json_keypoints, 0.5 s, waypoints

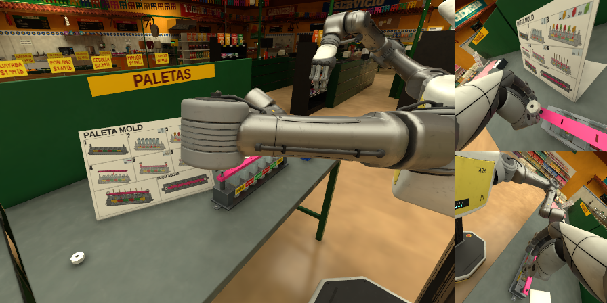R 432 -131 1171, 0 0 -100, -6 100 0, 27, tips 15 29 134, 26 72 135, 7 73 135, -11 44 71. L 572 276 958, 0 0 -100, -64 -77 -1, 22, tips 15 -30 134, 26 -68 135, 7 -68 135, -11 -47 60. Base. Camera 122 742 1328, 60 -67 -44, -75 -67 -1
{"right": {"points": [431.9, -130.7, 1291.1, 432.9, -154.5, 1171.1, 430.2, -107.7, 1171.0], "thumb": [15.0, 29.2, 134.4], "index": [26.1, 71.9, 135.3], "middle": [6.9, 72.6, 135.2], "ring": [-10.7, 43.6, 71.4]}, "left": {"points": [571.2, 275.1, 1078.1, 558.2, 259.3, 958.0, 585.3, 291.7, 958.2], "thumb": [15.1, -29.5, 133.9], "index": [26.1, -68.4, 135.1], "middle": [6.8, -67.5, 135.1], "ring": [-10.9, -46.9, 60.3]}, "base": [0.0, 0.0, 0.000]}

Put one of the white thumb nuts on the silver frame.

{"right": {"points": [432.3, -130.4, 1290.7, 433.3, -154.3, 1170.7, 430.6, -107.3, 1170.6], "thumb": [14.8, 29.2, 134.4], "index": [26.1, 72.7, 135.3], "ring": [-10.7, 43.7, 70.9]}, "left": {"points": [569.5, 274.7, 1070.8, 561.2, 264.6, 950.7, 578.8, 285.8, 950.9], "thumb": [16.8, -50.5, 128.0], "index": [24.3, -57.8, 131.5], "middle": [5.9, -58.6, 131.4], "ring": [-10.8, -47.0, 60.4]}, "base": [0.4, -0.2, -0.001]}
